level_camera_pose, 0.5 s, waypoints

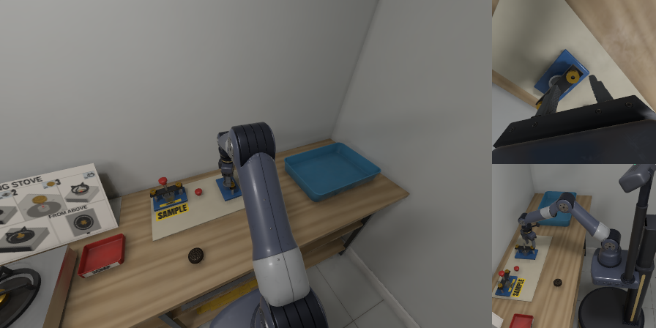R -76 630 628, 0 100 0, -10 0 -100, 59. Base. Camera 759, 0 65 76, 100 0 0
R481657407500600500490500400059 B500500500

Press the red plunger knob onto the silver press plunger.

R457657408500600500518500402062
